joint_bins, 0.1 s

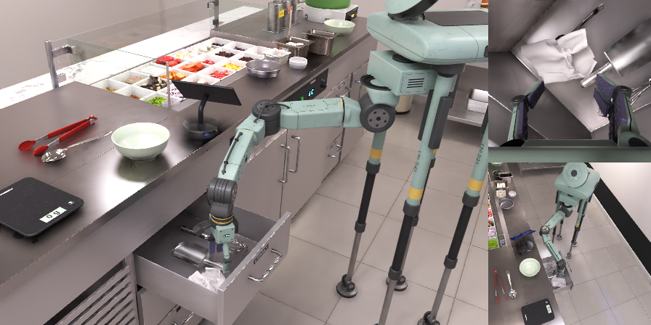R joints 18 87 -102 77 89 -76 -127, 791 213 640, 2 2 -100, 12 -99 -2, 87. Torso joints 571. Camera 1029 1302 1634, -23 -83 -50, -97 25 3

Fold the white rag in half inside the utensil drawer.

127 127 129 126 127 127 106 255 128
